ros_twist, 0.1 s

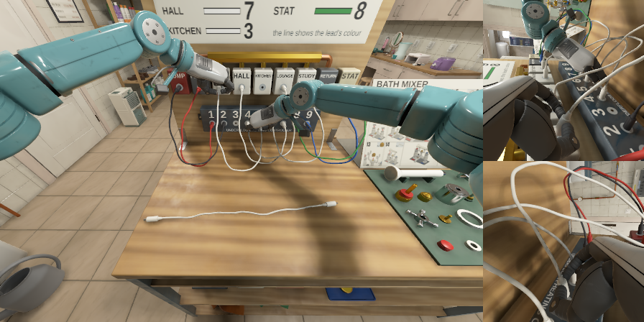R 721 -66 109, 67 -3 -75, -3 100 -7, 2, tips 17 34 106, 18 58 109, 6 45 62. L 723 69 239, 66 -8 -74, 2 100 -8, 2, tips 20 -34 106, 20 -57 107, 6 -45 62. Base. Head 0 41. Camera 198 0 412, 75 0 -66, 0 -100 0

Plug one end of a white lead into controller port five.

right_twist: {linear: {x: 0.023, y: -0.003, z: 0.002}, angular: {x: -0.01, y: 0.12, z: -0.09}}
right_gripper: {position: 0.001}
right_thumb: {thumb_x: 0.000, thumb_y: 0.000, thumb_z: 0.000}
right_index: {index_x: 0.000, index_y: 0.000, index_z: 0.000}
right_middle: {middle_x: 0.000, middle_y: 0.000, middle_z: 0.000}
left_twist: {linear: {x: 0.035, y: -0.004, z: -0.016}, angular: {x: 0.09, y: 0.48, z: -0.08}}
left_gripper: {position: 0.000}
left_thumb: {thumb_x: 0.000, thumb_y: 0.000, thumb_z: 0.000}
left_index: {index_x: 0.000, index_y: 0.000, index_z: 0.000}
left_middle: {middle_x: 0.000, middle_y: 0.000, middle_z: 0.000}
cmd_vel: {linear: {x: 0.000, y: 0.000}, angular: {z: 0.00}}
head: {pan: 0.00, tilt: 0.00}
